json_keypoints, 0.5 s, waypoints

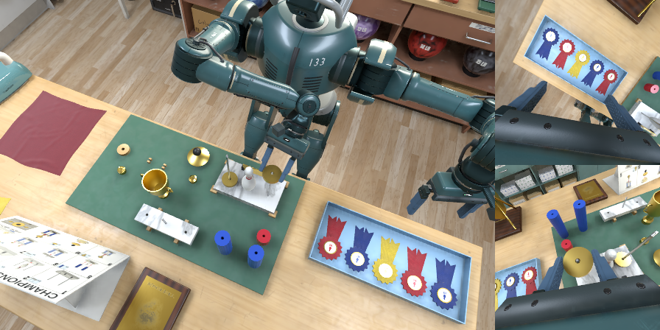R 413 59 219, 71 -9 -69, -13 -99 0, 53. L 382 462 295, 20 7 -98, 34 -94 1, 110. Base. Camera 771 136 984, -41 -18 -90, -41 91 1
{"right": {"points": [327.6, 70.2, 302.6, 418.1, 94.8, 219.4, 408.5, 22.9, 219.3]}, "left": {"points": [358.1, 454.5, 412.3, 404.2, 401.3, 295.4, 360.1, 523.6, 294.6]}, "base": [0.0, 0.0, 0.000]}

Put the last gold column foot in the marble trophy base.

{"right": {"points": [327.9, 70.0, 205.5, 417.7, 89.7, 122.2, 409.4, 27.6, 122.2]}, "left": {"points": [358.2, 454.5, 412.0, 404.2, 401.2, 295.1, 360.1, 523.5, 294.3]}, "base": [0.1, 0.0, 0.000]}
